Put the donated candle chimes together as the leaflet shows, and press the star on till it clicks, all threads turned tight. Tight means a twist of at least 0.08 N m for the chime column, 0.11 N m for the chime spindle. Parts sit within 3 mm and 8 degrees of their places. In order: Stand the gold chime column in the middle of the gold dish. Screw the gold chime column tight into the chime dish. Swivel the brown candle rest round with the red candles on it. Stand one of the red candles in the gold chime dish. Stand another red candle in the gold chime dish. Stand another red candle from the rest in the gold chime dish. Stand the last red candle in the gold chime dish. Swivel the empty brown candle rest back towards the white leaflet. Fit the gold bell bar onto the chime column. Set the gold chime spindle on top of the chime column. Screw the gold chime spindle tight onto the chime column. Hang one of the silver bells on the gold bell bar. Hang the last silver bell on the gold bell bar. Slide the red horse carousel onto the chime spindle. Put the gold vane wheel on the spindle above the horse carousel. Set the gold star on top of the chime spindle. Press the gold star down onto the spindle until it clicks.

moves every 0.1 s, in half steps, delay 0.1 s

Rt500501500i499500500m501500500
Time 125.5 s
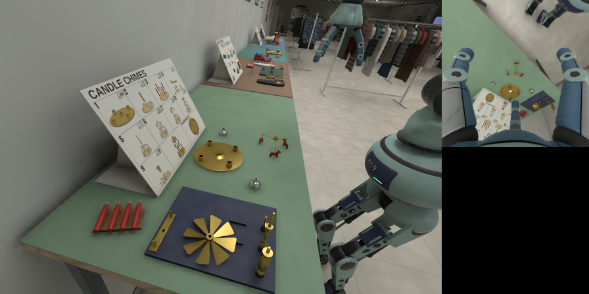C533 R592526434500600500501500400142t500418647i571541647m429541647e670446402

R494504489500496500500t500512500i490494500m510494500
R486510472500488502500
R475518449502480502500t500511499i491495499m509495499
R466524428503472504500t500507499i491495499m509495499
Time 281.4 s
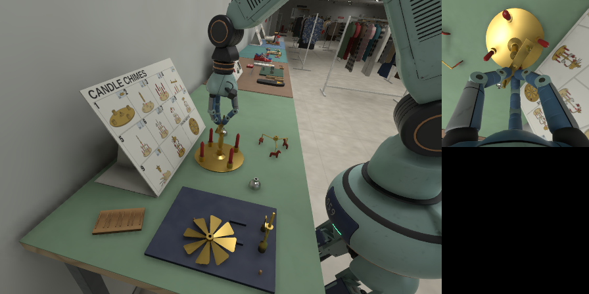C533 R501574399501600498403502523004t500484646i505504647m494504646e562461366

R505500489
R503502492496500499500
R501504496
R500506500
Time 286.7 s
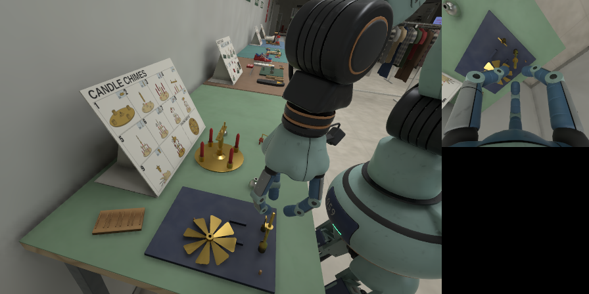C533 R527568309500600501500501400026t500479647i518511646m482511646e584449339

hold
hold
hold
hold
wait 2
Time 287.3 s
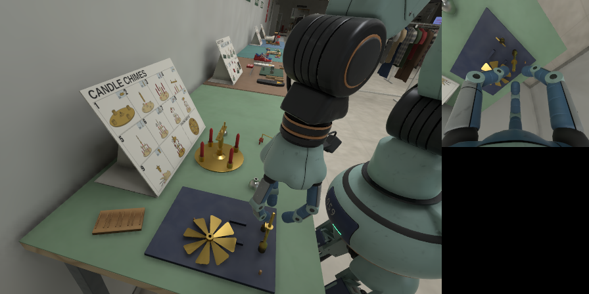C533 R527571309499600500501500400026t500479647i518511646m482511646e583450339

R503514506
R503530510500500498500
R503542508
R500546502
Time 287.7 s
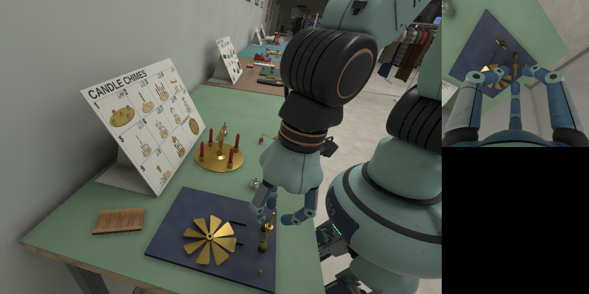C533 R527576310500600500501500400026t500479647i518511646m482511646e579451338

R500540500
R500532500
R500518500
hold
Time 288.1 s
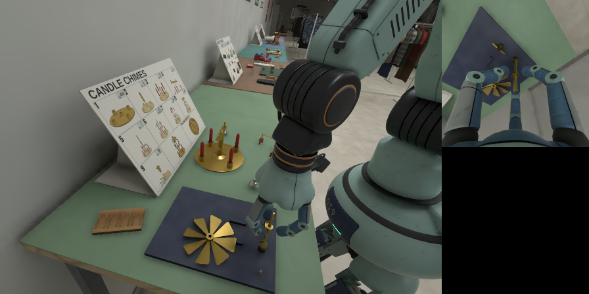C533 R527583310500600500501500400026t500479647i518511646m482511646e575453336

hold
Rt500506500i497498501m503498501
hold
Rt500506499i496497500m504498500
Rt500506500i495497500m505497500
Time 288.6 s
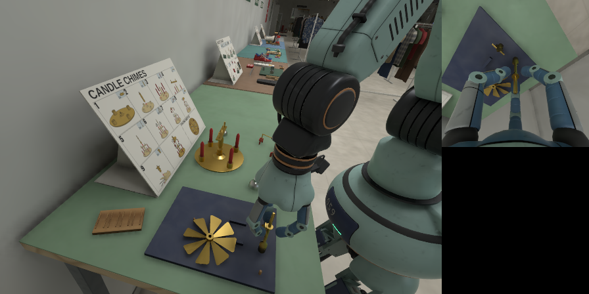C533 R527583310500600500501500400019t500484647i516509647m484509647e575453335

Rt500505500i495497500m505497500
Rt500505500i495497500m505497500
Rt500501499i498499499m501499499
Rt500505497i493496496m506496496
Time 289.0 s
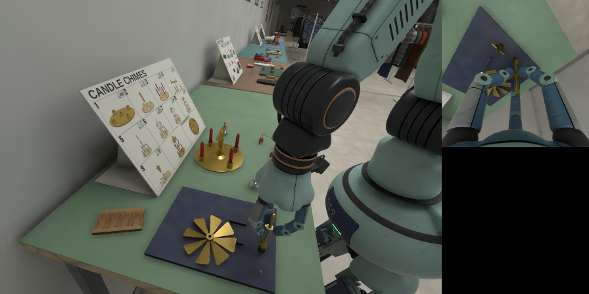C533 R527583310500600500501500400011t500488647i512507648m487508648e575453335

Rt500509495i488493493m511493493
Rt500511494i486492491m515492491
hold
Rm514493492
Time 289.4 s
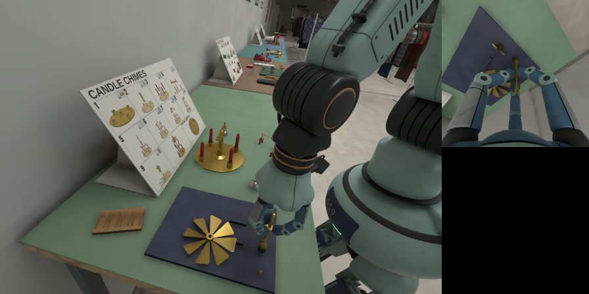C533 R527583310500600500501500400009t500490646i511506647m488507646e575453335

hold
hold
R500486500
R498472502
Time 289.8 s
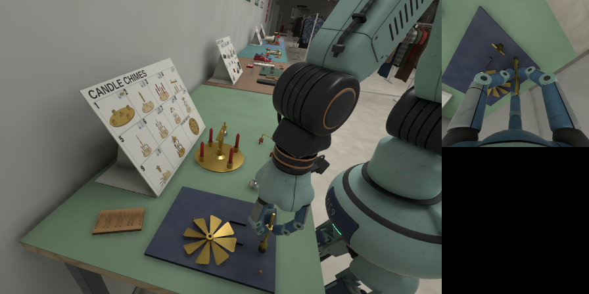C533 R527582310500600500501500400008t500490646i511506646m488507646e575453336

R499458506500498500500
R496448515500496500500
R485440540500490500500
R474438570502482500500
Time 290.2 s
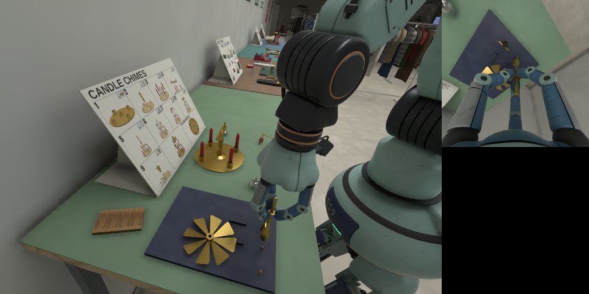C533 R526573313500600500503500400008t500490646i511506646m488507646e581450339

R467442596502476500500
R465452608502474500500
R464460616504472499500
R464462618504470497500
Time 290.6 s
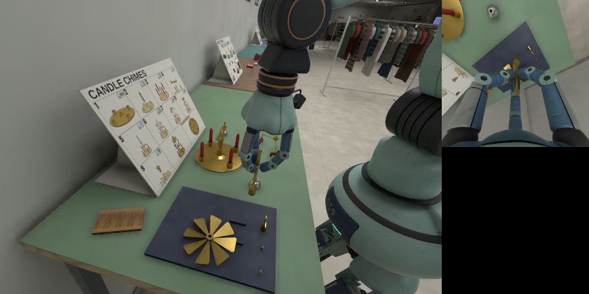C533 R519561336500600500523500403008t500490646i511506646m488507646e588448345

R464464618504468497500
R462464618504466497500
R462466620504464497500
R464468618504464497500
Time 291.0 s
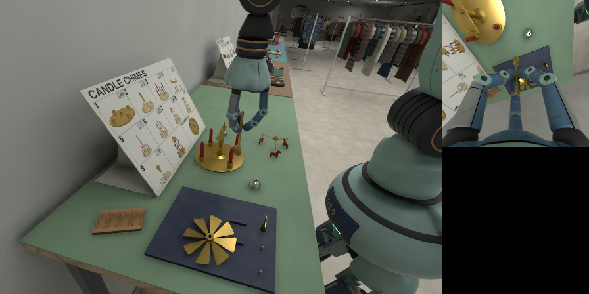C533 R512554358501600501544500410008t500490646i511506646m488507646e586448348

R464470618502460498500
R465478614502460498500
R471502597502466500500i486494492m514493492
R477528570502474500500
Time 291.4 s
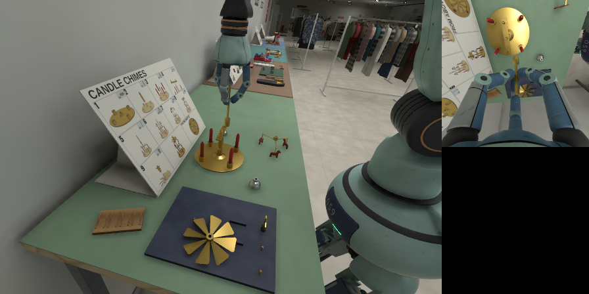C533 R505548382502600502567499426008t500490646i511506646m488507646e579451353

R487540538504484499500
R496538513
R500522500
hold
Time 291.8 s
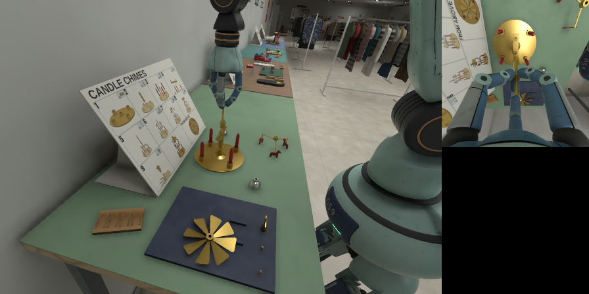C533 R502555389503600503574500433008t500490646i511506646m488507646e572454357

hold
hold
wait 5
R500502502498500500500
R501502506
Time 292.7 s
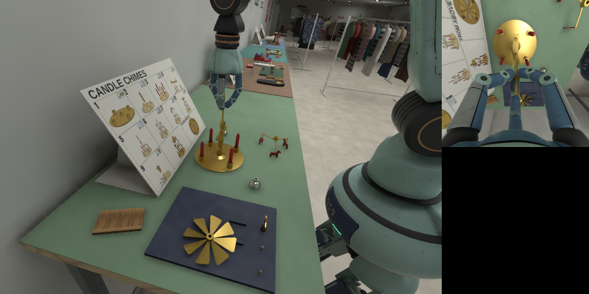C533 R502556389502600503574500433008t500490646i511506646m488507646e572454358

R501504510498500502500
R504504512
R504504512498500502500
R503504510498500502500
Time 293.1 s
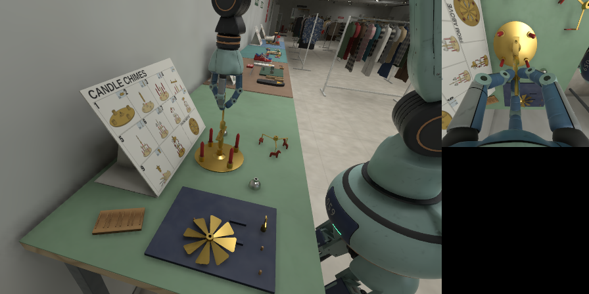C533 R503557391501600502574500433008t500490646i511506646m488507646e572454358

R501506508498500502500
R501506504
R500506500
R500506500
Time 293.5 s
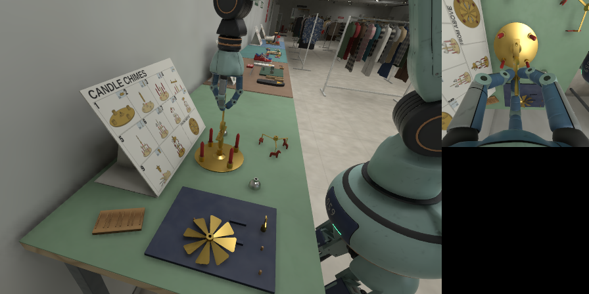C533 R503558393500600501574501433008t500490646i511506646m488507646e572455359

R500508500
R500510500
R500510500
R500506500
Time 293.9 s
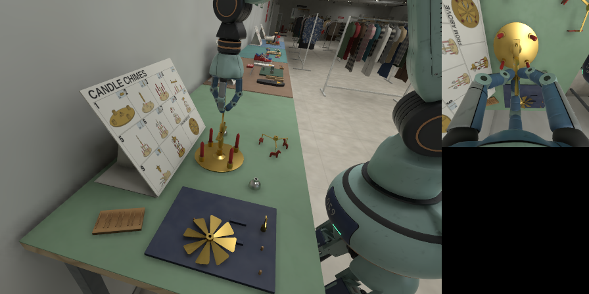C533 R503560393500600501574501433008t500490646i511506646m488507646e571455359

R500498500
R500498498
hold
hold
hold
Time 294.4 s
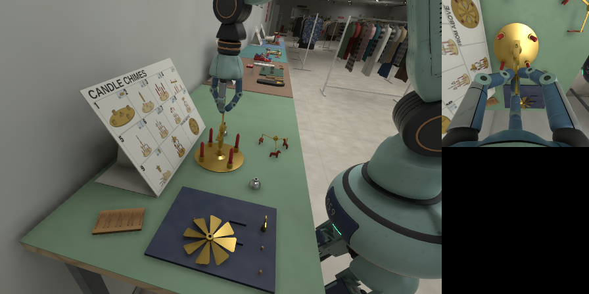C533 R503560393500600501574501433008t500490646i512506646m489506646e571455359

hold
R502498498500550500500
R500498500500600500500t500509496i485495492m513495493
R500498500500618500500
R500498500500620500500t500508497i486496493m512494494
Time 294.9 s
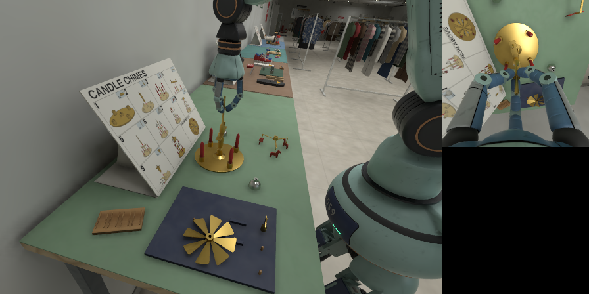C533 R503560393500600501546501411008t500490646i512506646m489507646e571455359

R500500502498620500500m511494494
R500500502498622500500t500508496
R502498500500622500500i486497493
R502498500500620500500
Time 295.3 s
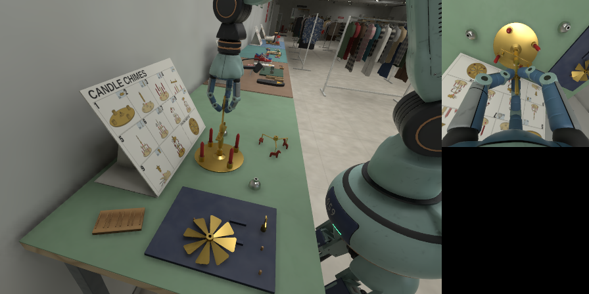C533 R504560393501600500460500408008t500490646i512506646m489508646e570455360

R500500500500618500500
R500500500500620500500
R500500500498620500500
R500500502498618500500t500507496m510493494
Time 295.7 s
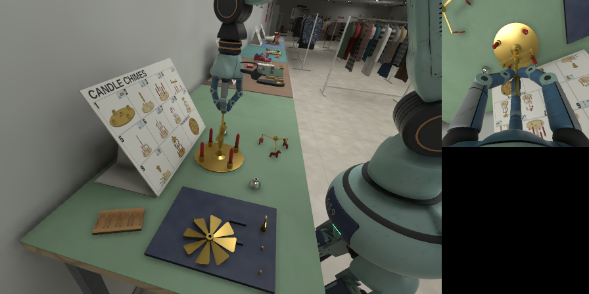C533 R504560393501600500403500474009t500490646i512506647m489508646e571455360

R502500502500618500500
R502500500500618500500
R500500500500620500500
R500500502500618500500
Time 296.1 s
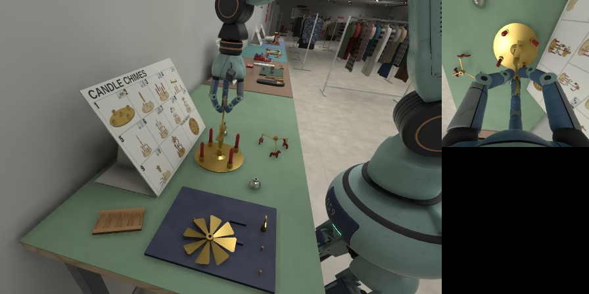C533 R504560392500600499426501568009t500490646i512506647m489507646e571455360

R500498502500618500500
R502498500498620500500
R502500500498618500500
R502500500500618500500
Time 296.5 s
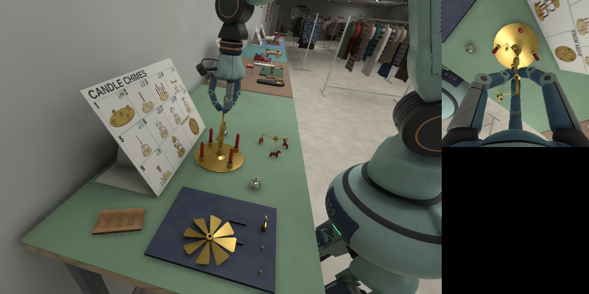C533 R504560392499600499495501600009t500490646i512506647m489507646e572455359

R502500500500620498500
R502500500500620498500
R500500500500618500500
R500500500500618500500
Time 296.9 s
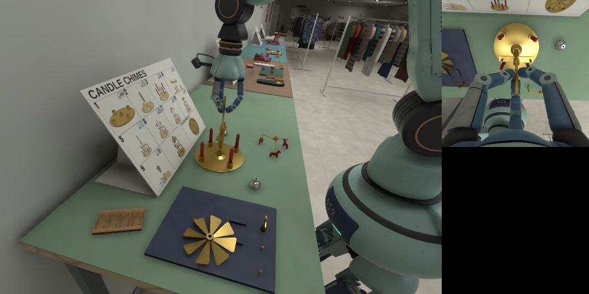C533 R503560392499600500581501558009t500490646i512506646m489507646e572455359

R502498500500620500500
R502500500500610498500
R502500500500568498500i485497493m509494495
R502500498500524500500
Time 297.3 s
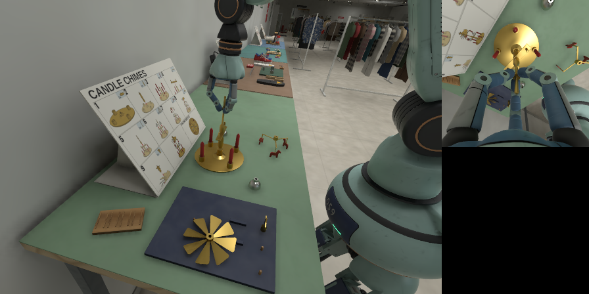C533 R503560393499600501599501486009t500489646i512506646m489507646e571455359

R502500498500504500500
hold
Rt500506497i489497495m507495496
R502496498t500502499i496499499m503498499
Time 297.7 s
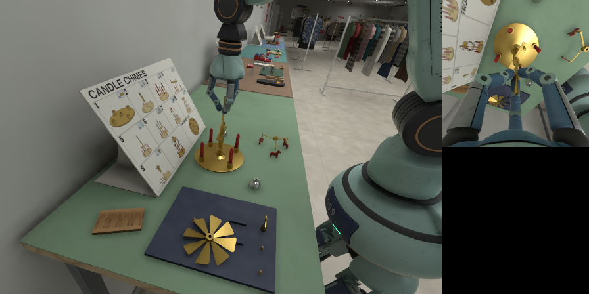C533 R503560393499600501597501475009t500490646i512507646m489506646e571455359

R502494498500490500500t500499500i501500500m499501500
R502500498500450500500t500497500i503502500m497502500
R502506498500404500500t500495499i504503499m496503499
R500510500500384500500t500493500i504503499m496503500
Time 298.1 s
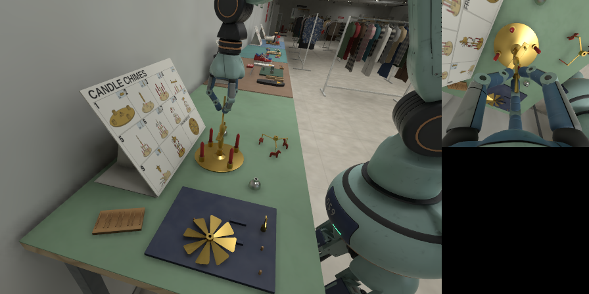C533 R503560392499600501600501490013t500487647i514507647m487507646e571455359

R500510502500380500500t500495500m498501500
R500510502500380500500i501501501m499500501
R500510500500378500500
R500510500500380500500i499500500
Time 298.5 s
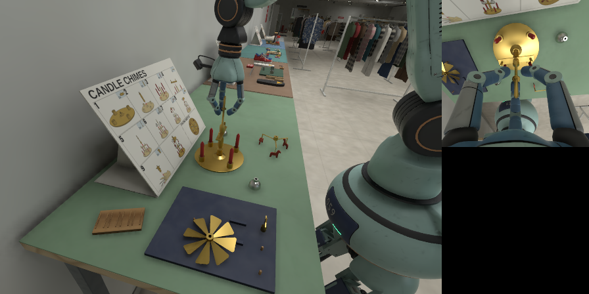C533 R503562392499600500571501571022t500481646i518510646m484509646e571455360

R500510500500382500500
R500510500500380500500
R500510500500378500500
R500510500500380502500
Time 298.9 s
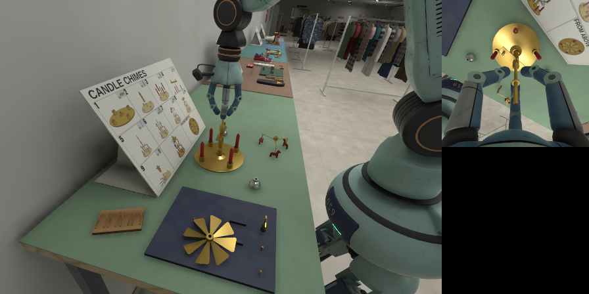C533 R503564392500600499478501598022t500481646i517510646m484509647e569456361

R500510500500380502500
R500510500502380500500
R500510500502380500500
R500510500500380500500
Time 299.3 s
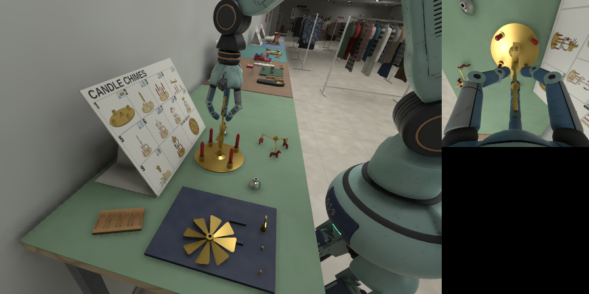C533 R503566392500600499416500554022t500481646i517510646m484509647e568456361

R500510502500382500500
R500510502500380500500
R500510500500380500500
R500510500500380502500
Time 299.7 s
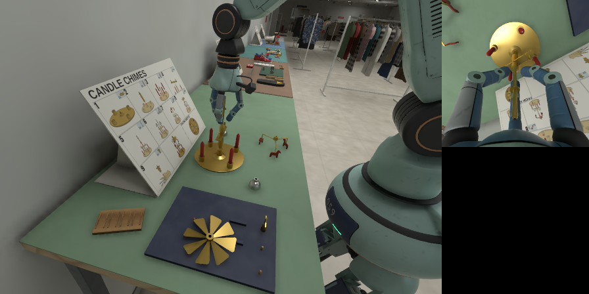C533 R503568393500600499405500468022t500481646i517510646m484509647e567457361

R500512500500380502500
R500512500502378500500
R500510500502380500500
R500508500500382502500
